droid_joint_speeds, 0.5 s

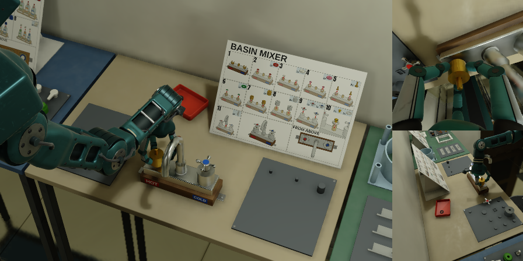R joints -2 32 53 27 -72 129, 545 55 91, -22 -6 -97, -63 -76 18, 37, tips 0 -26 151, 23 14 151, -23 13 151. Torso joints 838. Base. Camera -328 -642 1383, 58 37 -73, 54 -84 0

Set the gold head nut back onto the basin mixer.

[-0.05, 0.21, -0.36, 0.03, -0.26, -0.67, 0.71, 0.000, -0.030, 0.009, 0.028, 0.025, 0.012, -0.031, 0.019, 0.010, 0.000, 0.000, 0.000, 0.000]
